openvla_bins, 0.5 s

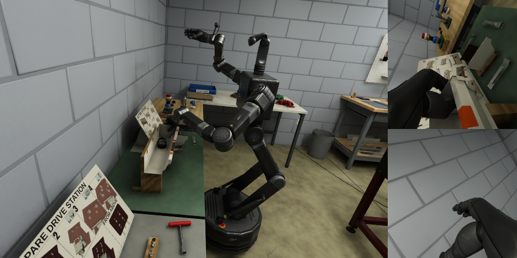R -39 -661 1483, -96 17 -23, -28 -70 65, 96, tips 15 -12 123, 21 106 124, 4 106 125, -13 107 122, -28 104 102. L -162 7 1374, -57 71 42, -5 48 -88, 0, tips 16 -47 122, 24 -58 127, 7 -58 127, -10 -43 56, -22 -42 51. Base. Camera 772, 9 -91 -40

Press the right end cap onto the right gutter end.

128 128 128 128 128 128 255 128 128 128 128 128 128 128 128 128 128 128 128 128 128 128 128 128 129 128 128 129 0 128 134 131 130 122 131 128 122 132 128 128 128 128 128 128 128 128 128
